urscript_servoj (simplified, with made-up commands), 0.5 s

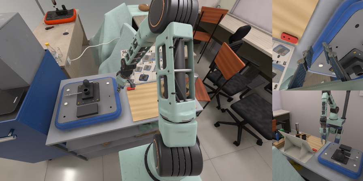R joints 12 41 21 113 -7 14 -34, 542 105 123, 23 21 -95, -70 72 -1, 33. Torso joints 394. Base. Camera -6 118 774, 61 -14 -78, -23 -97 0
servoj([0.2021, 0.7069, 0.3684, 1.9666, -0.1294, 0.2526, -0.5971])
rq_move(195)
set_torso([0.394])
set_base([0.000, 0.000, 0.0000])

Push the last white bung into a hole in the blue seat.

servoj([0.5047, 0.6094, 0.4480, 2.2829, -0.1607, 0.0911, -0.7145])
